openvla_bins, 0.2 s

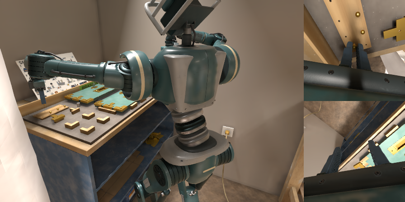R 111 -205 1085, 1 92 39, -89 18 -41, 60. L -572 0 951, -1 93 38, 52 33 -79, 11. Base. Camera 461, -1 -92 -39

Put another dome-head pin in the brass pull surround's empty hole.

128 128 128 128 128 128 140 161 117 144 129 132 128 0 128 128 128
